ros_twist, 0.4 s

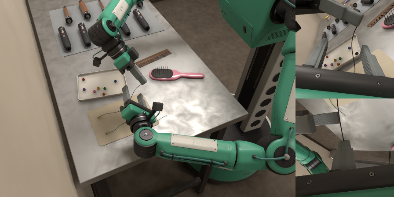R 556 129 142, -46 45 -76, -29 -89 -35, 0. L 601 155 117, -9 -99 -6, -67 11 -73, 60. Base. Camera 716 741 789, -18 -62 -76, -95 31 -3

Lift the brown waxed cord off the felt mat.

right_twist: {linear: {x: 0.005, y: 0.000, z: 0.008}, angular: {x: 0.04, y: 0.03, z: -0.03}}
right_gripper: {position: 0.000}
left_twist: {linear: {x: -0.024, y: -0.053, z: -0.003}, angular: {x: 0.00, y: 0.00, z: 0.00}}
left_gripper: {position: 0.060}
cmd_vel: {linear: {x: 0.000, y: 0.000}, angular: {z: 0.000}}
